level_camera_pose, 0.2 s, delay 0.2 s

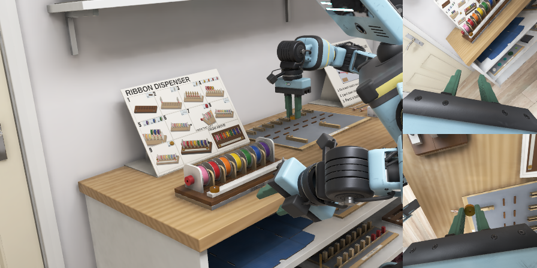R 274 398 1531, 0 100 0, -69 0 73, 23. L 103 377 817, -46 50 74, 71 71 -4, 40. Base. Camera 523, -2 28 96, 100 8 0
R569599633500600500431500573023 L526594454454550574571571496040 B500500500

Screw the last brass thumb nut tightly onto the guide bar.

R562598609500600499431501573012
